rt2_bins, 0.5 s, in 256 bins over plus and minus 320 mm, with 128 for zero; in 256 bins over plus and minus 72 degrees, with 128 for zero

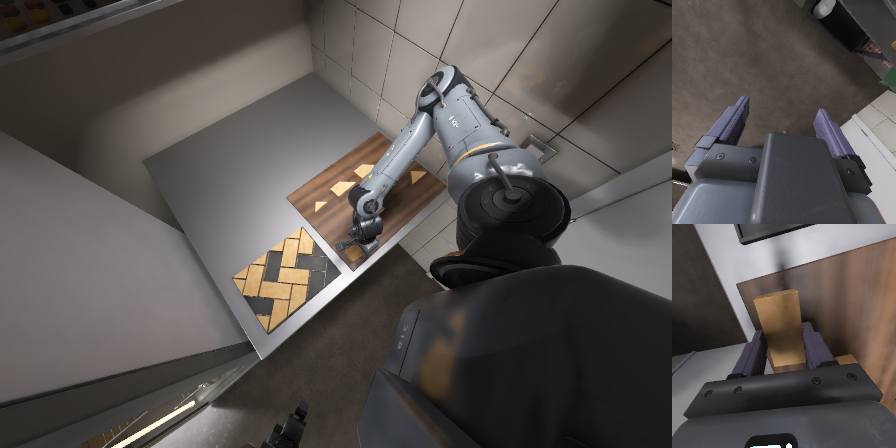R 210 -312 50, 0 0 -100, 90 -45 0, 51. L 170 250 37, 0 0 -100, 0 -100 0, 94. Base. Head -64 67. Camera 185 -52 842, 17 -35 -92, -90 -43 0

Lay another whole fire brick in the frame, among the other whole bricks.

0 149 144 140 128 128 145 139 128 128 128 128 128 128 0 128 128 128 128 128
